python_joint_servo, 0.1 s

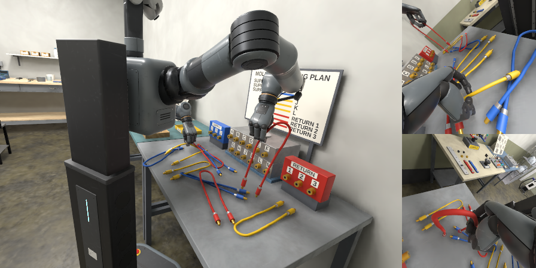R joints 78 145 -95 127 -73 98 3, 216 -455 1055, 24 -4 -97, -96 17 -24, 0, tips 13 49 103, 24 42 104, 6 45 63, -14 43 57. L joints 66 43 -86 84 -61 57 93, 436 -13 864, 1 -1 -100, 55 84 0, 0, tips 18 -34 108, 24 -54 110, 6 -45 63, -14 -43 56. Torso joints 686. Base. Camera -492 -557 1279, 85 43 -30, 47 -88 8
right.servo_j([1.369, 2.538, -1.658, 2.208, -1.279, 1.718, 0.058])
right.gripper.move(0.000)
right.move_thumb(0.013, 0.049, 0.103)
right.move_index(0.024, 0.042, 0.104)
right.move_middle(0.006, 0.045, 0.063)
right.move_ring(-0.014, 0.043, 0.057)
left.servo_j([1.146, 0.752, -1.504, 1.464, -1.057, 0.999, 1.618])
left.gripper.move(0.000)
left.move_thumb(0.018, -0.034, 0.108)
left.move_index(0.024, -0.054, 0.110)
left.move_middle(0.006, -0.045, 0.063)
left.move_ring(-0.014, -0.043, 0.056)
torso.move(0.686)
base.move(0.000, 0.000, 0.000)

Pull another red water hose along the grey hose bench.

right.servo_j([1.370, 2.539, -1.658, 2.208, -1.279, 1.719, 0.058])
right.move_thumb(0.020, 0.060, 0.096)
right.move_index(0.023, 0.031, 0.095)
left.servo_j([1.146, 0.753, -1.503, 1.465, -1.057, 0.999, 1.618])
left.move_thumb(0.021, -0.055, 0.095)
left.move_index(0.023, -0.033, 0.094)
left.move_middle(0.006, -0.045, 0.064)
left.move_ring(-0.013, -0.042, 0.057)
